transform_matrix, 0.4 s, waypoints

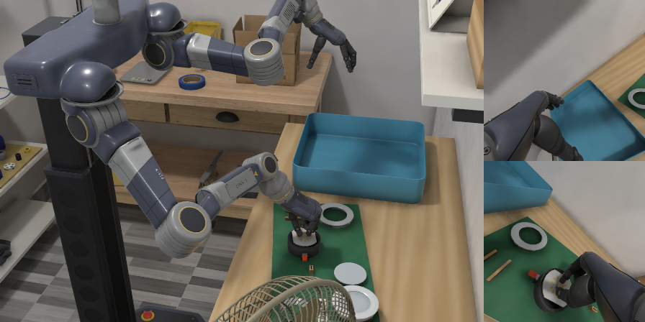R 507 -4 885, 1 0 -100, 98 19 1, 1, tips 15 34 125, 17 57 126, 6 45 63, -10 42 56, -22 41 51. L 513 400 1181, 0 0 -100, -100 0 0, 96, tips 15 12 123, 21 -106 124, 4 -106 125, -13 -107 122, -28 -104 102. Base. Camera 650 -1193 1839, -21 82 -52, 97 23 -2
right matrix: -0.193 0.981 0.005 0.507 0.981 0.193 0.004 -0.004 0.003 0.006 -1.000 0.885; gripper: 0.001; thumb: 0.015 0.034 0.125; index: 0.017 0.057 0.126; middle: 0.006 0.045 0.063; ring: -0.010 0.042 0.056; little: -0.022 0.041 0.051
left matrix: 0.000 -1.000 -0.003 0.513 -1.000 0.000 0.001 0.400 -0.001 0.003 -1.000 1.181; gripper: 0.096; thumb: 0.015 0.012 0.123; index: 0.021 -0.106 0.124; middle: 0.004 -0.106 0.125; ring: -0.013 -0.107 0.122; little: -0.028 -0.104 0.102
base: 0.000 0.000 0.000

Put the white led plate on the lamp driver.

right matrix: -0.150 0.989 0.012 0.507 0.989 0.150 0.003 -0.004 0.001 0.013 -1.000 0.876; gripper: 0.000; thumb: 0.016 0.044 0.122; index: 0.018 0.048 0.123; ring: -0.011 0.042 0.056; little: -0.021 0.040 0.051
left matrix: 0.000 -1.000 -0.002 0.513 -1.000 0.000 0.001 0.400 -0.001 0.002 -1.000 1.181
